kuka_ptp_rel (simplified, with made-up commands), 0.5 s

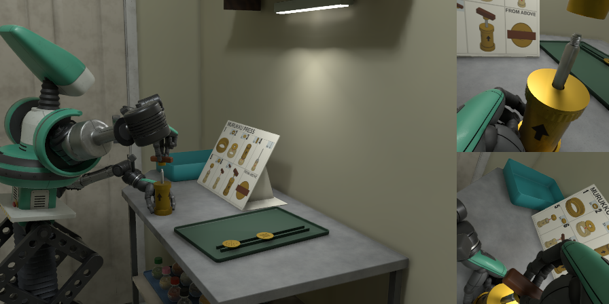R joints 138 68 -112 138 -88 58 -146, 384 -112 1052, 1 0 -100, 77 63 0, 15, tips 15 31 124, 24 62 125, 7 61 125, -10 42 56, -22 42 51. L joints 22 25 -48 123 26 -54 64, 384 -109 866, -14 -72 -68, -98 20 0, 39, tips 12 -10 124, 15 -83 125, 6 -45 63, -10 -43 56, -22 -42 50. Torso joints 237. Base. Camera -367 -1594 1424, 56 80 -21, 82 -57 0

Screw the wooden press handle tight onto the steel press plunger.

R: PTP_REL {A1 -0.81, A2 -1.27, A3 0.21, A4 -1.93, A5 0.30, A6 -0.61, A7 -1.14}
R: GRIP(0.3)
L: PTP_REL {A1 1.14, A2 -0.03, A3 0.47, A4 -1.11, A5 1.50, A6 0.19, A7 -0.71}
L: GRIP(23.8)
SET_base({forward -7.8, left -1.1, turn_left -0.02})
